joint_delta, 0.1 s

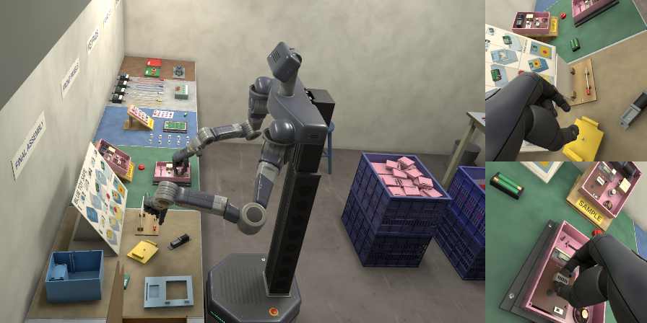R joints 86 35 -112 110 10 -64 39, 435 -207 45, 1 0 -100, 100 -3 1, 1, tips 15 35 124, 16 57 125, 6 45 63, -10 42 56, -22 42 51. L joints 62 65 -74 76 94 -79 -62, 509 285 162, 1 0 -100, -35 94 0, 11, tips 15 -28 124, 15 -66 125, 7 -43 74, -10 -40 66, -21 -39 60. Torso joints 612. Base. Camera 459 1558 1255, -16 -83 -53, -99 10 13

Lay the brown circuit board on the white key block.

R502498495495496506501499t502514496i502488496m500500500r500500500l500500500 L500500500500500500500499t501500500i500500500m500500500l500500500 B500500500
